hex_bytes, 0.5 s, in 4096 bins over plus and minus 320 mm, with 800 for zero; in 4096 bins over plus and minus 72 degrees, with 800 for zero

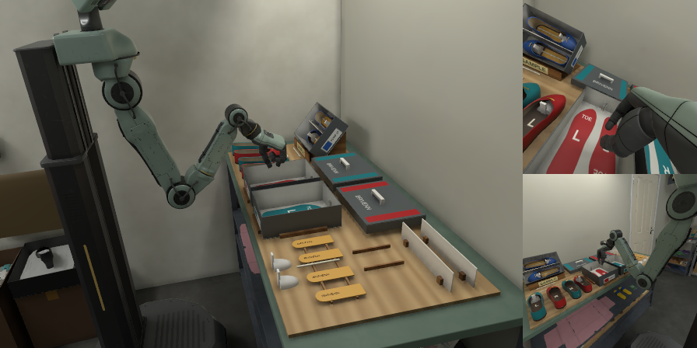R 3 625 1464, 0 98 19, 100 -1 7, 4, tips 19 40 149, 22 72 150, 8 52 90, -13 48 80. Base. Camera 767, -3 41 91, 100 7 0

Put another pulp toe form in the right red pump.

47079475E8077AD7E7F80800800800800800800800800800800800800800800800
